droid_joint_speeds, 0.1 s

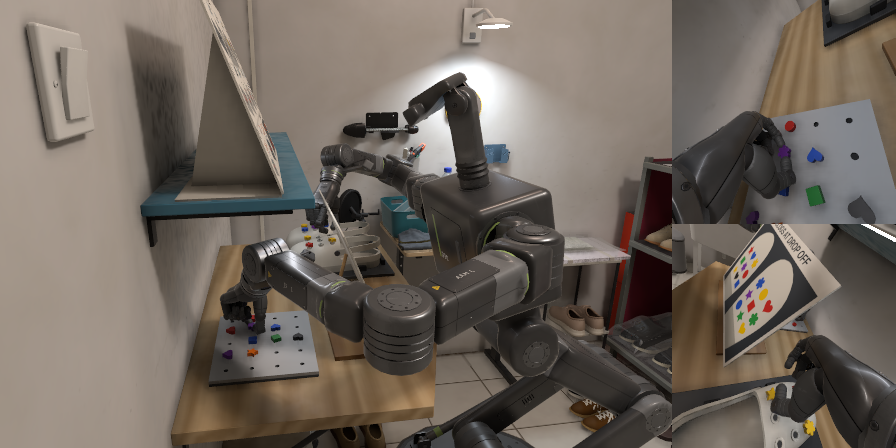R joints 94 94 -58 133 118 -66 -9, 353 -261 125, -4 12 -99, 62 78 7, 14, tips 17 26 107, 17 67 108, 7 43 74, -10 40 66, -22 39 60. L joints 100 30 -85 92 87 -55 -1, 570 9 14, 1 -1 -100, -45 89 -2, 7, tips 17 -31 107, 18 -61 108, 7 -44 67, -10 -41 59, -22 -40 54. Torso joints 132. Base. Camera 569 913 514, -19 -94 -29, -98 20 -1

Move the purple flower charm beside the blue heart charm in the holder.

[0.00, 0.00, 0.00, 0.00, 0.00, 0.00, 0.00, 0.85, 0.000, 0.000, 0.000, 0.000, 0.000, 0.000, 0.000, 0.000, 0.000, 0.000, 0.000, 0.000, 0.000, 0.000, 0.000, -0.02, 0.00, 0.00, 0.00, -0.02, 0.01, 0.00, 0.96, 0.000, 0.000, 0.000, 0.000, 0.000, 0.000, 0.000, 0.000, 0.000, 0.000, 0.000, 0.000, 0.000, 0.000, 0.000, 0.000, 0.000, 0.000, 0.00]
